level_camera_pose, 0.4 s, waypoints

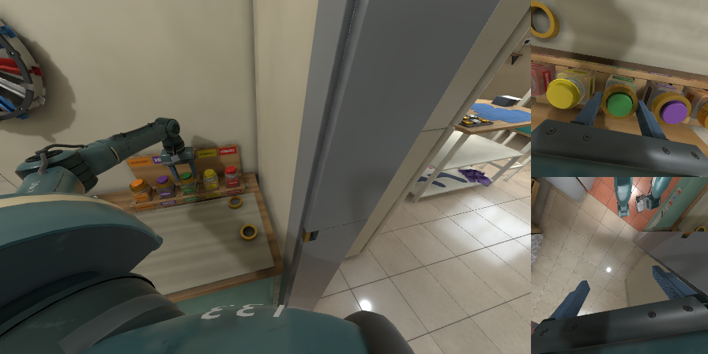R 354 101 86, 0 100 0, -88 0 48, 110. L -323 465 557, 1 100 0, -98 1 -18, 58. Base. Head 29 40. Camera 1391, 0 64 76, 100 0 0
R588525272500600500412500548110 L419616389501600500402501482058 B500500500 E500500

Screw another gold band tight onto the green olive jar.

L419616389501600500423500564049
